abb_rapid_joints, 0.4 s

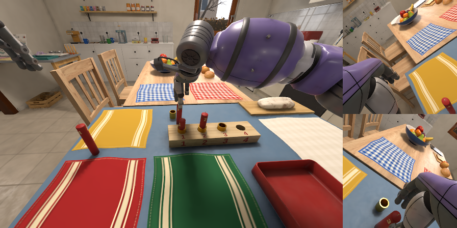R joints 142 30 -87 96 -113 82 -113, 630 -54 111, 0 -1 -100, 100 1 0, 38, tips 15 21 125, 24 73 125, 6 73 125, -10 40 66. L joints 155 69 -67 109 90 -103 40, 486 302 266, 0 0 -100, -100 0 0, 96, tips 15 12 123, 21 -106 124, 4 -106 125, -13 -107 122. Torso joints 196. Base. Camera 237 -4 331, 82 -4 -57, -5 -100 0
T_ROB_R: MoveAbsJ [142.2,29.7,-87.5,96.2,-112.6,82.4,-113.3], vmax, fine, tool0;
T_ROB_R: g_MoveTo 37.5;
T_ROB_R: Set_thumb [15.2,20.6,124.5];
T_ROB_R: Set_index [24.1,73.2,125.4];
T_ROB_R: Set_middle [6.3,73.1,125.2];
T_ROB_R: Set_ring [-10.0,40.1,65.6];
T_ROB_L: MoveAbsJ [155.0,68.8,-67.0,109.3,89.8,-102.6,39.7], vmax, fine, tool0;
T_ROB_L: g_MoveTo 96.0;
T_ROB_L: Set_thumb [15.1,12.0,123.1];
T_ROB_L: Set_index [21.1,-105.7,124.2];
T_ROB_L: Set_middle [4.0,-106.2,125.3];
T_ROB_L: Set_ring [-12.5,-106.9,121.5];
Set_torso [195.7];
Set_base [0.0,0.0,0.0];

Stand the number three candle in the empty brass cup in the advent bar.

T_ROB_R: MoveAbsJ [140.8,30.2,-88.2,97.2,-114.2,81.3,-112.2], vmax, fine, tool0;
T_ROB_R: g_MoveTo 38.1;
T_ROB_R: Set_thumb [15.3,20.5,124.5];
T_ROB_R: Set_middle [6.3,73.0,125.2];
T_ROB_R: Set_ring [-10.1,40.8,65.0];
Set_base [0.1,0.0,0.0];
